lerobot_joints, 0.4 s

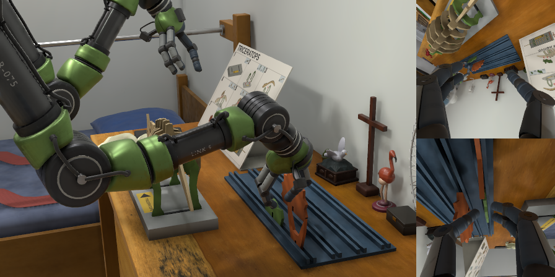R joints -10 18 83 13 -57 -163, 638 -40 81, 0 40 -91, -100 0 0, 20, tips 0 -19 146, 12 18 146, -12 18 146. L joints 20 16 127 7 -105 -137, 537 297 299, 23 -46 -86, 68 70 -20, 80, tips 0 49 145, 12 -48 147, -12 -48 147. Torso joints 795. Base. Camera 209 -1091 593, 25 92 -32, 96 -27 -4
{"right_j1.pos": -10.5, "right_j2.pos": 17.7, "right_j3.pos": 82.9, "right_j4.pos": 13.0, "right_j5.pos": -56.7, "right_j6.pos": -163.4, "right_grip.pos": 16, "right_thumb_x.pos": 0.0, "right_thumb_y.pos": -19.3, "right_thumb_z.pos": 145.6, "right_index_x.pos": 11.5, "right_index_y.pos": 18.0, "right_index_z.pos": 146.4, "right_middle_x.pos": -11.5, "right_middle_y.pos": 18.2, "right_middle_z.pos": 146.5, "left_j1.pos": 19.9, "left_j2.pos": 15.9, "left_j3.pos": 126.8, "left_j4.pos": 6.8, "left_j5.pos": -104.6, "left_j6.pos": -136.8, "left_grip.pos": 63, "left_thumb_x.pos": 0.0, "left_thumb_y.pos": 49.0, "left_thumb_z.pos": 145.3, "left_index_x.pos": 11.5, "left_index_y.pos": -47.8, "left_index_z.pos": 146.7, "left_middle_x.pos": -11.5, "left_middle_y.pos": -47.7, "left_middle_z.pos": 146.7, "t1.pos": 794.8, "forward.pos": 0.0, "left.pos": 0.0, "turn_left.pos": 0.0}

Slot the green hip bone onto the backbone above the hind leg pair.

{"right_j1.pos": -10.6, "right_j2.pos": 17.5, "right_j3.pos": 81.4, "right_j4.pos": 13.2, "right_j5.pos": -54.9, "right_j6.pos": -164.5, "right_grip.pos": 12, "right_thumb_x.pos": 0.0, "right_thumb_y.pos": -15.3, "right_thumb_z.pos": 145.6, "right_index_x.pos": 11.5, "right_index_y.pos": 14.0, "right_index_z.pos": 146.3, "right_middle_x.pos": -11.5, "right_middle_y.pos": 14.2, "right_middle_z.pos": 146.5, "left_j1.pos": 19.9, "left_j2.pos": 15.9, "left_j3.pos": 126.8, "left_j4.pos": 6.8, "left_j5.pos": -104.6, "left_j6.pos": -136.8, "left_grip.pos": 64, "left_thumb_x.pos": 0.0, "left_thumb_y.pos": 49.3, "left_thumb_z.pos": 145.3, "left_index_x.pos": 11.5, "left_index_y.pos": -48.4, "left_index_z.pos": 146.6, "left_middle_x.pos": -11.5, "left_middle_y.pos": -48.4, "left_middle_z.pos": 146.5, "t1.pos": 794.8, "forward.pos": 0.1, "left.pos": -0.1, "turn_left.pos": 0.0}
